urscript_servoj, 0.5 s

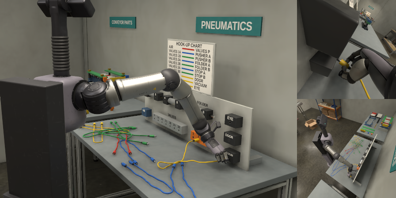R joints 115 45 3 75 91 55 -15, 448 -543 880, 29 -24 -93, -66 -75 -1, 3, tips 15 27 90, 15 48 92, 6 38 52, -8 36 47. Torso joints 825. Base. Camera -932 -948 1488, 85 48 -23, 50 -87 1
servoj([2.0003, 0.7875, 0.0555, 1.3068, 1.5947, 0.9551, -0.2587])
rq_move(245)
set_thumb([0.015, 0.027, 0.090])
set_index([0.015, 0.048, 0.092])
set_middle([0.006, 0.038, 0.052])
set_ring([-0.008, 0.036, 0.047])
set_torso([0.825])
set_base([0.000, 0.000, 0.0000])

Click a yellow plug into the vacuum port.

servoj([2.0018, 0.7875, 0.0560, 1.3045, 1.5948, 0.9554, -0.2619])
rq_move(255)
set_thumb([0.018, 0.049, 0.077])
set_index([0.020, 0.027, 0.075])
set_middle([0.006, 0.038, 0.053])
set_ring([-0.008, 0.037, 0.046])
set_base([0.000, 0.000, 0.0002])
